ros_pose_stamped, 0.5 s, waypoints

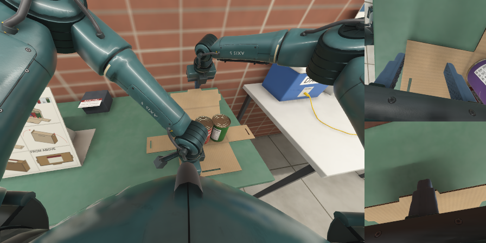R 637 -50 954, 39 5 -92, 20 -98 3, 0. L 290 -9 846, 9 2 -100, 98 19 9, 65. Base. Head 2 48. Camera 108 3 1287, 67 2 -74, 3 -100 0
right_pose: {position: {x: 0.6371, y: -0.0503, z: 0.9543}, orientation: {x: -0.974, y: -0.099, z: -0.202, w: 0.007}}
right_gripper: {position: 0.0000}
left_pose: {position: {x: 0.2904, y: -0.0087, z: 0.8459}, orientation: {x: 0.637, y: 0.770, z: 0.037, w: 0.029}}
left_gripper: {position: 0.0647}
base: {forward: 0.0000, left: 0.0000, turn_left: 0.000}
head: {pan: 0.034, tilt: 0.838}

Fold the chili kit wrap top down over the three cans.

right_pose: {position: {x: 0.5680, y: -0.0645, z: 0.9911}, orientation: {x: -0.953, y: -0.100, z: -0.286, w: 0.017}}
right_gripper: {position: 0.0002}
left_pose: {position: {x: 0.2902, y: -0.0088, z: 0.8460}, orientation: {x: 0.637, y: 0.770, z: 0.037, w: 0.029}}
base: {forward: -0.0001, left: 0.0002, turn_left: 0.000}
head: {pan: 0.032, tilt: 0.837}
